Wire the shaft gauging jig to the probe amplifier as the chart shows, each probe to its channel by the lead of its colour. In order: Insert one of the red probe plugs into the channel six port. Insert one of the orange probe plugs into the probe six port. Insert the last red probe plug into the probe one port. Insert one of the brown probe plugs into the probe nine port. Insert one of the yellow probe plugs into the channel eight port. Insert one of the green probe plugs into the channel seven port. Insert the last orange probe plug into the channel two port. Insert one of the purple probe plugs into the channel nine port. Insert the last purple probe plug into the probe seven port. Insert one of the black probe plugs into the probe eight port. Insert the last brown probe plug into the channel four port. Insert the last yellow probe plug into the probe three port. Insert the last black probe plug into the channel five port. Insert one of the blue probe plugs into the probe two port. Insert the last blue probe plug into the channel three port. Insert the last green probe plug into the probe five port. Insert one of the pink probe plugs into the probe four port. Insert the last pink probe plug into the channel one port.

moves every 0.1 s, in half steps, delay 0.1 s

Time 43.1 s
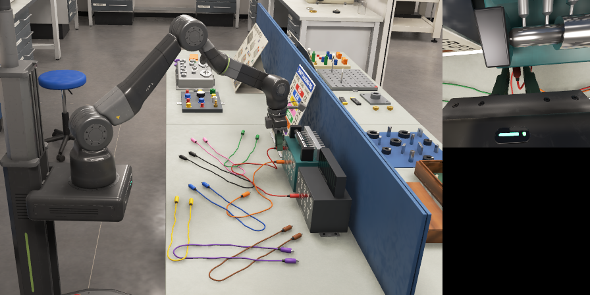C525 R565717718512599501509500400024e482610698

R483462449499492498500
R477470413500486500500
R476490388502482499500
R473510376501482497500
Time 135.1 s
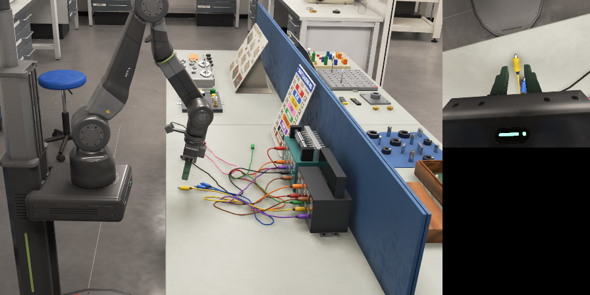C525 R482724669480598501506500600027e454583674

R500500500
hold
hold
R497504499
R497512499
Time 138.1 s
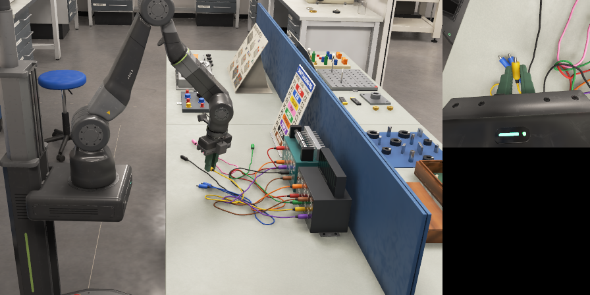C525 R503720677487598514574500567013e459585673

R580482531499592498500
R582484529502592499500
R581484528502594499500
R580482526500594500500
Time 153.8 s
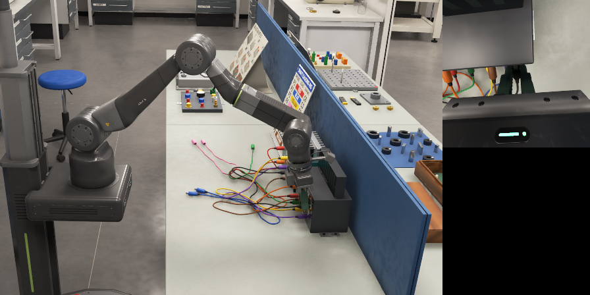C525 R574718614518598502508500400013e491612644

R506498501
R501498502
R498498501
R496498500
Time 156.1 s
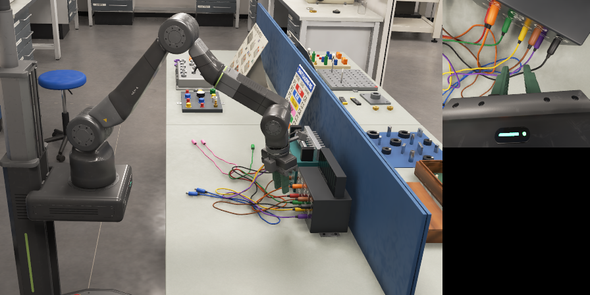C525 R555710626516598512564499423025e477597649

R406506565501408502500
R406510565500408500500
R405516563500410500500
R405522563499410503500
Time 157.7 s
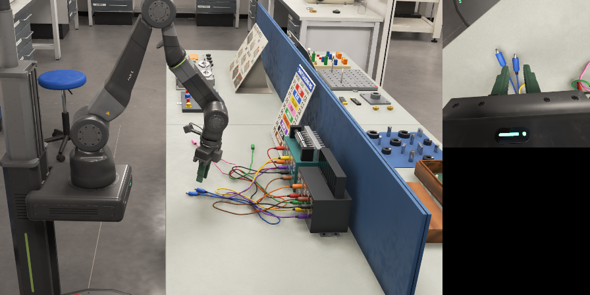C525 R496724666482598508540500592025e461586670

R499508498
R498522501
R497538499499498498500
R499548498
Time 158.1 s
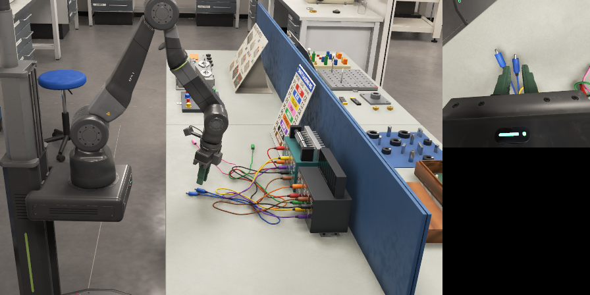C525 R496728666482598507540500592020e463587670

R497542499
R498528501
R497512499
hold
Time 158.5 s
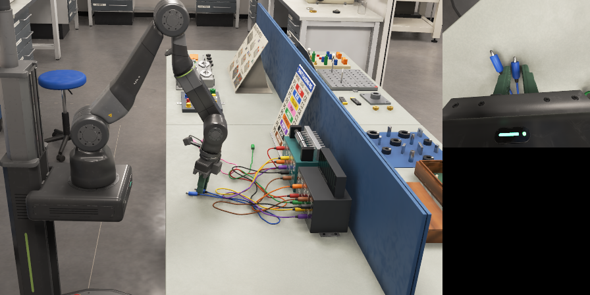C525 R496735666483598507539500592020e470592672

hold
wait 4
R499500498
hold
hold
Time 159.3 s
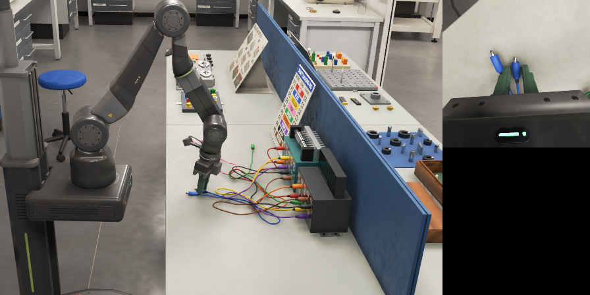C525 R496736665483598507539500592020e471593672

hold
R497498499500500500481
hold
hold
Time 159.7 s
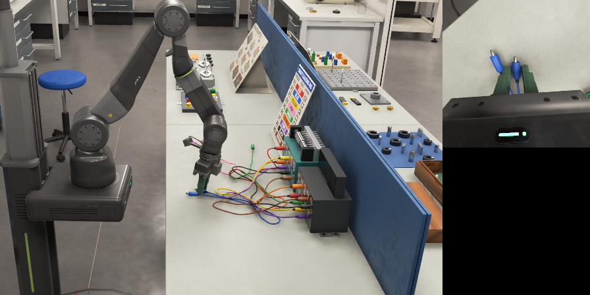C525 R496736665483598507539500592018e471593672

hold
hold
hold
hold
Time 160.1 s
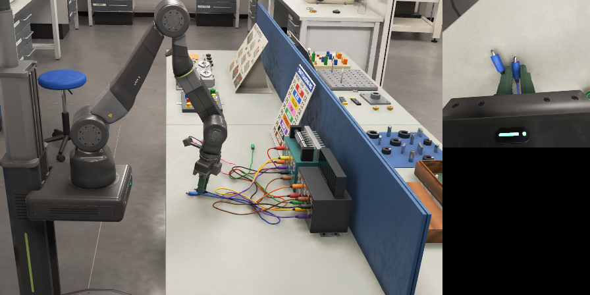C525 R496736665483598507539500592013e471593672

hold
hold
R498488501
R501472502502504499500
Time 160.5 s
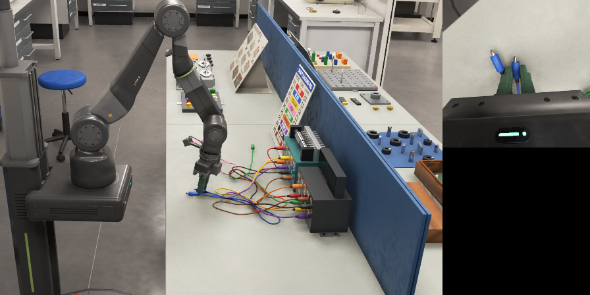C525 R496736665483598507539500592013e471593672

R515448512502520499500
R531434523500542500500
R552444538500566500500
R565462549500584500500
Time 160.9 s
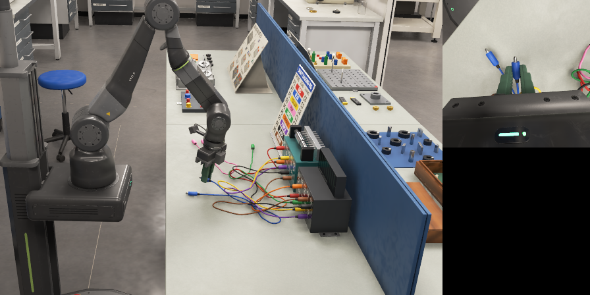C525 R500726668485598510553500585013e463588671

R573474554501590502500
R572478552500592500500
R574480551502594499500
R574480551502594499500
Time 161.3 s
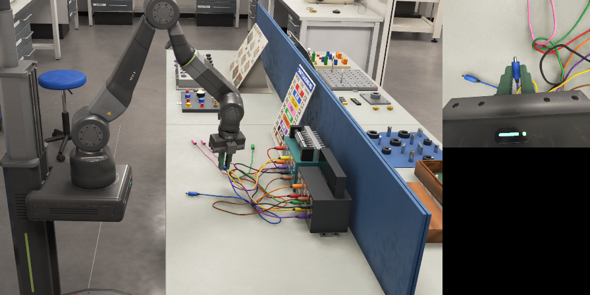C525 R514720678493598517593501536013e463587673

R573480549502592499500
R573480549499592498500
R573480546499594498500
R572480547502594499500
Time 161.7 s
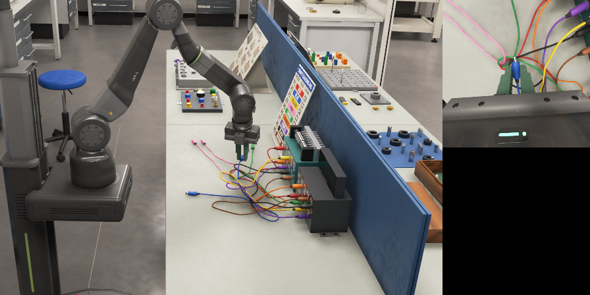C525 R530716689505598517595500469013e464589678

R572480547502594499500
R573482546502594499500
R575486545500594500500
R576496543500588500500
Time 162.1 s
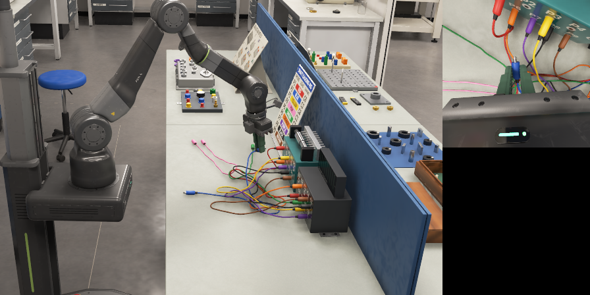C525 R548712701516598509547500412013e468593685

R564516531501562497500
R548532517501534497500
R529530505502514499500
R514520501
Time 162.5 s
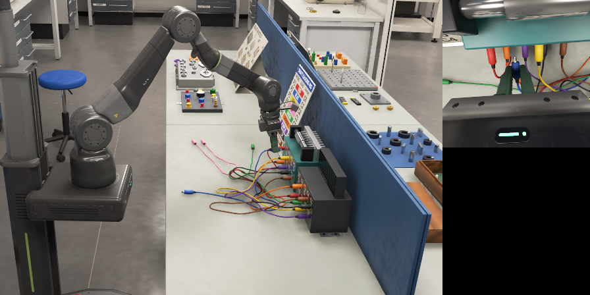C525 R560715707518598502510500401013e476602691

R503508498
hold
hold
hold
R503500498
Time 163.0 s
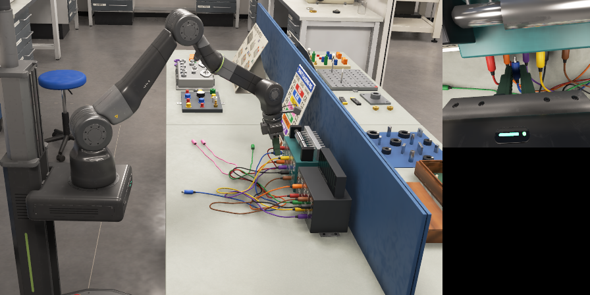C525 R562718707519598502509500400013e479604692

R508500497
R509498499
R509498499
R509498499
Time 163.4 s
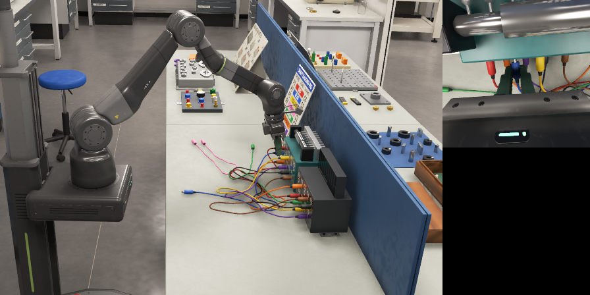C525 R564718707519598502509500400013e480605692

R512498500
R513498499
R516498499
R517498501
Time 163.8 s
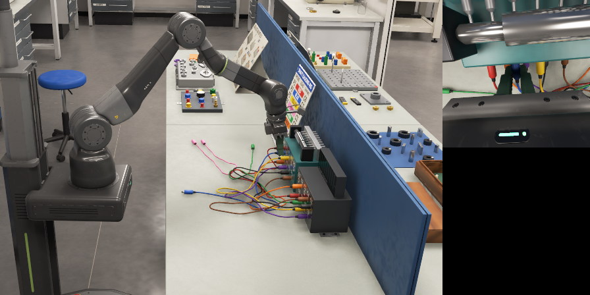C525 R565718707517598502509500400013e481607692

R516498499
hold
R504498500
R501498497
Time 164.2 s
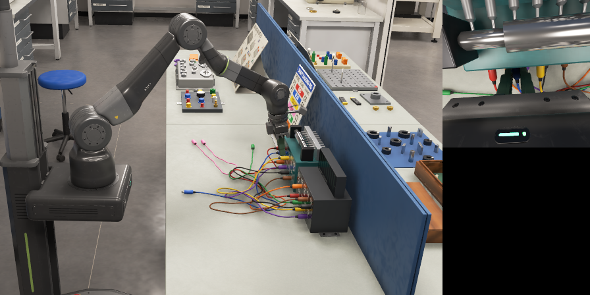C525 R567718707517598502509500400013e482607692

R497498499
R496498498
hold
R496498498
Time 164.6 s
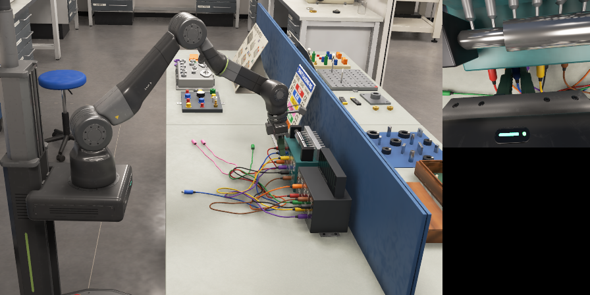C525 R567718707519598502509500400013e481607692

hold
hold
R496498498498500501511
hold
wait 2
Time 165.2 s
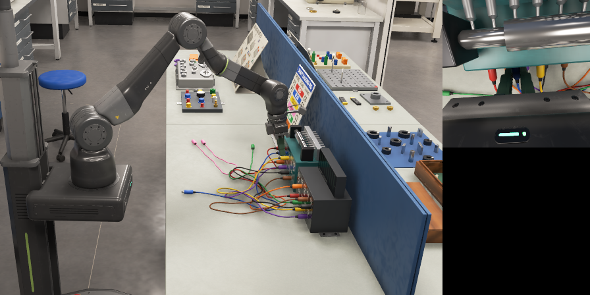C525 R567718707518598501509500400013e481607692

hold
hold
R497494499
R494484499
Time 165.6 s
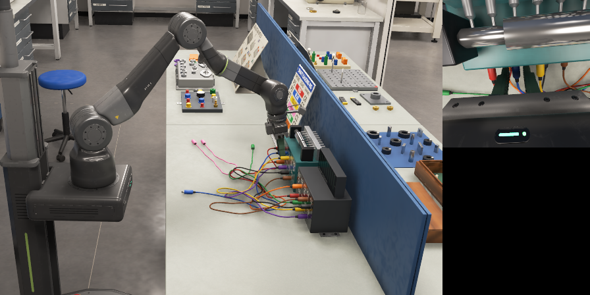C525 R566718707518598501509500400024e481607693

R484472493500492500500
R463460483500470500500
R442460470500446500500
R425474462502426499500
